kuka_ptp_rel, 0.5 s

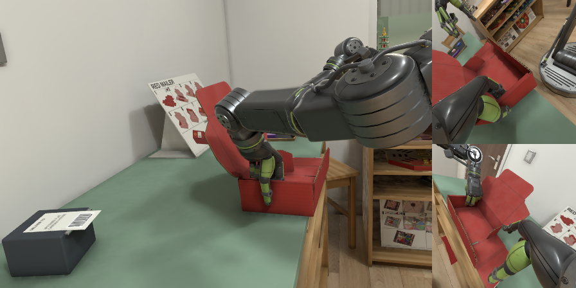R joints 5 37 3 121 62 -76 -7, 422 -227 924, 4 25 -97, 84 51 17, 96, tips 15 -12 123, 24 104 125, 7 106 125, -10 40 66, -22 39 60. L joints 57 25 -68 70 -91 73 114, 492 88 816, 0 12 -99, 20 97 12, 4, tips 15 -35 124, 24 -55 125, 5 -53 124, -10 -44 55, -22 -41 51. Torso joints 450. Base. Camera 327 802 1132, 35 -90 -25, -94 -34 -10

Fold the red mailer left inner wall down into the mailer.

R: PTP_REL {A1 -0.05, A2 0.01, A3 0.04, A4 0.06, A5 0.01, A6 0.01, A7 0.01}
L: PTP_REL {A1 -0.90, A2 0.80, A3 -0.52, A4 3.92, A5 -0.74, A6 -0.70, A7 2.09}
L: GRIP(0.0)
